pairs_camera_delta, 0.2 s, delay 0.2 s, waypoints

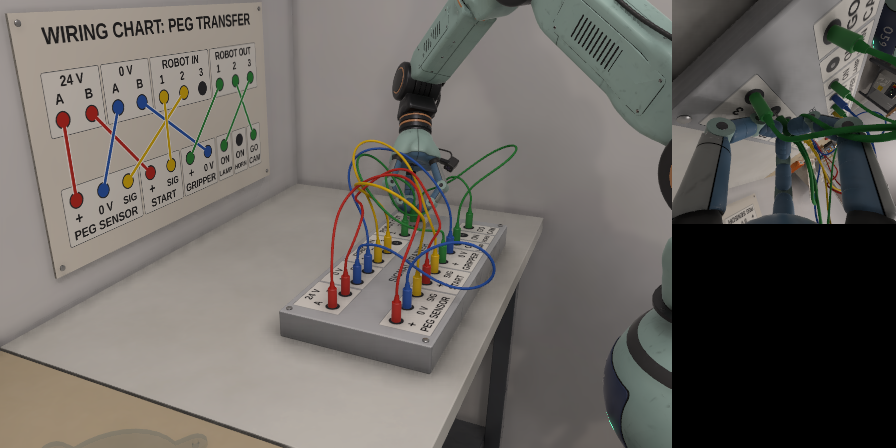R 134 -21 1082, -7 96 -29, 4 -29 -96, 9, tips 0 -11 133, 12 6 134, -12 6 134. Base. Camera 436, -1 -93 -36

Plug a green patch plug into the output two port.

position x=+0 y=+3 z=+3 grip=-9 thumb thumb_x=+0 thumb_y=+1 thumb_z=+0 index index_x=-13 index_y=-4 index_z=-8 middle middle_x=+11 middle_y=+1 middle_z=-6 | base forward=+0 left=+0 turn_left=+0.0
